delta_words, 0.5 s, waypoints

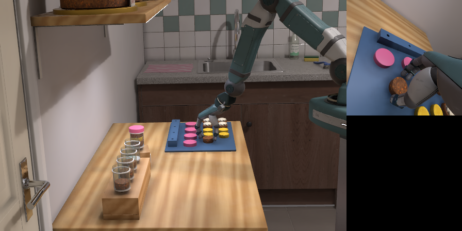R 115 611 1923, 0 100 0, -80 0 60, 48, tips 15 15 124, 21 78 125, 4 79 125. Base. Camera 643, -1 26 96, 100 3 0

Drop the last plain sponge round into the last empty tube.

R down 4 tipaway 0 close 10t500506500i500495500m500493500 B500500500
